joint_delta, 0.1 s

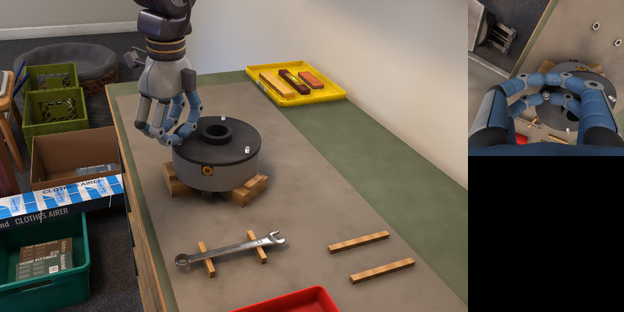R joints -28 16 110 0 54 -8, 742 224 106, 0 0 -100, 81 59 0, 0, tips 19 -8 130, 18 6 130, -18 12 131, -18 -12 131. Torso joints 293. Base. Camera 617 -377 483, 31 77 -56, 94 -35 4

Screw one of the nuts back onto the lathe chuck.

R503503496506504529504t500495500i500506500m500501499r500499499
